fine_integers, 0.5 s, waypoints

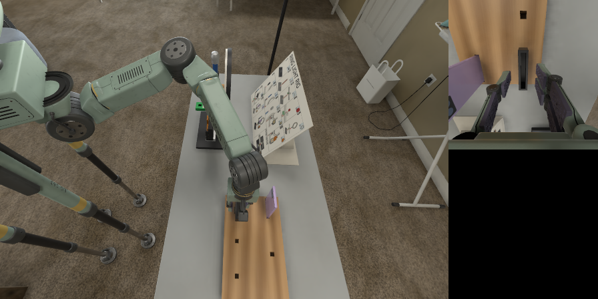R 609 -371 831, 0 0 -100, -90 43 0, 42. Base. Camera 473 -536 1475, 23 49 -84, 92 -40 2
60866,-37068,83109,16724,-26592,-36,4202,0,0,0

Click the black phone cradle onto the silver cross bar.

60889,-36963,79115,16724,-26601,-20,4201,-5,-3,0
